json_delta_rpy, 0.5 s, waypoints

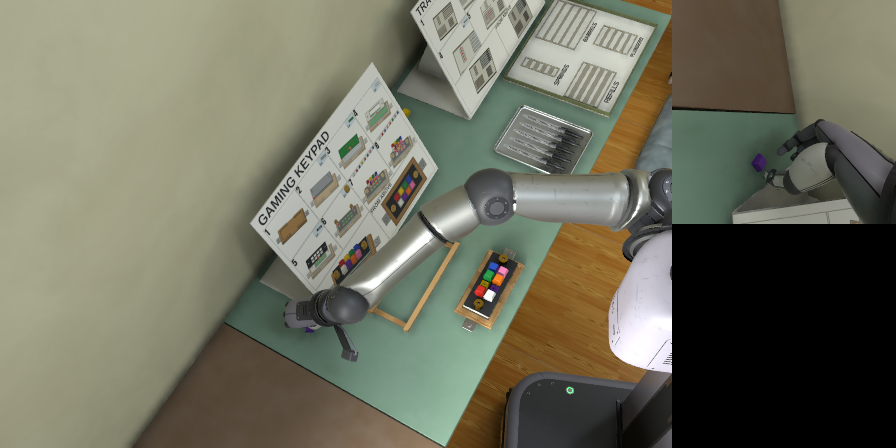R 658 12 37, 4 -30 -95, 99 15 -1, 12, tips 12 22 104, 12 56 105, 6 37 62, -8 34 55. Base. Camera 376 534 1312, 18 -50 -85, -98 -18 -10

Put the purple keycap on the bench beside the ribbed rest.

{"arm": {"position": {"x": -1.5, "y": -2.5, "z": -16.6}, "rotation": {"roll": 0.1, "pitch": -0.3, "yaw": 1.0}, "grip": 0.14, "thumb": {"thumb_x": -0.2, "thumb_y": 0.0, "thumb_z": -0.1}, "index": {"index_x": -0.2, "index_y": 0.1, "index_z": 0.0}, "middle": {"middle_x": 0.0, "middle_y": 0.0, "middle_z": 0.1}, "ring": {"ring_x": 0.0, "ring_y": 0.0, "ring_z": -0.3}}, "base": {"forward": -0.1, "left": 0.1, "turn_left": 0.0}}
